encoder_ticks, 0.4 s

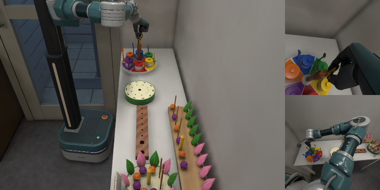R joints 100 33 -109 124 64 -44 44, 414 71 215, 0 0 -100, 51 86 0, 0, tips 13 37 123, 17 55 124, 6 44 67, -10 41 59, -22 41 54. Torso joints 750. Base. Camera 560 -1229 841, -7 76 -64, 99 10 2
3188,2421,812,3461,2778,1543,2551,0,13,37,123,17,55,124,6,44,67,-10,41,59,-22,41,54,750,0,0,2048

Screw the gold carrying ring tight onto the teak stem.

3150,2381,857,3503,2634,1339,2888,1,15,35,124,16,58,125,6,44,70,-10,41,61,-21,39,56,750,0,0,2048
